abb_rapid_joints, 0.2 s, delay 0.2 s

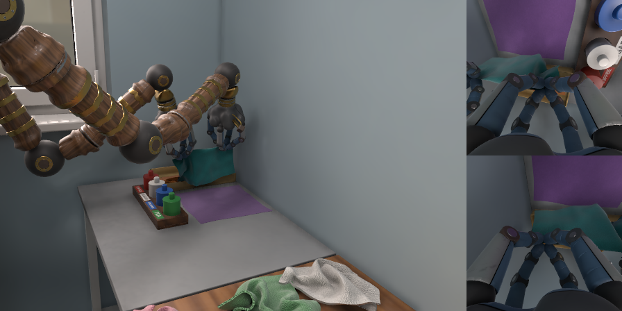R joints -16 43 -2 72 13 -96 -101, 848 53 945, 24 29 -93, -54 83 12, 8, tips 0 -15 175, 13 -2 174, -1 12 174, -12 0 173. L joints -15 20 -4 110 -10 -113 46, 683 93 931, 32 8 -94, -80 -52 -31, 6, tips 0 14 175, 12 2 175, -1 -11 174, -12 0 176. Torso joints 394. Base. Camera -47 -1023 1341, 63 72 -30, 76 -65 3
T_ROB_R: MoveAbsJ [-15.9,43.0,-1.9,72.1,13.1,-96.0,-100.9], vmax, fine, tool0;
T_ROB_R: g_MoveTo 8.1;
T_ROB_R: Set_thumb [0.0,-15.4,174.5];
T_ROB_R: Set_index [12.6,-1.6,174.3];
T_ROB_R: Set_middle [-1.1,12.4,174.1];
T_ROB_R: Set_ring [-11.6,0.3,173.5];
T_ROB_L: MoveAbsJ [-15.3,20.2,-4.1,110.1,-9.9,-113.4,46.0], vmax, fine, tool0;
T_ROB_L: g_MoveTo 5.5;
T_ROB_L: Set_thumb [0.0,13.9,175.2];
T_ROB_L: Set_index [12.5,1.6,175.2];
T_ROB_L: Set_middle [-1.4,-11.2,174.2];
T_ROB_L: Set_ring [-11.9,0.2,175.6];
Set_torso [393.7];
Set_base [0.0,0.0,0.0];

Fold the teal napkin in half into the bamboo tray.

T_ROB_R: MoveAbsJ [-15.0,42.5,-2.1,76.2,13.1,-99.6,-100.9], vmax, fine, tool0;
T_ROB_R: g_MoveTo 0.0;
T_ROB_R: Set_thumb [0.0,-13.9,173.7];
T_ROB_R: Set_index [8.2,0.3,171.0];
T_ROB_R: Set_middle [0.2,8.2,171.0];
T_ROB_R: Set_ring [-8.3,0.1,170.9];
T_ROB_L: MoveAbsJ [-16.7,19.9,-4.7,112.2,-9.9,-114.0,47.5], vmax, fine, tool0;
T_ROB_L: g_MoveTo 0.0;
T_ROB_L: Set_thumb [0.0,10.7,173.4];
T_ROB_L: Set_index [4.8,-0.4,170.8];
T_ROB_L: Set_middle [-0.3,-5.3,171.0];
T_ROB_L: Set_ring [-3.9,0.1,171.1];
Set_base [-0.1,0.0,0.0];
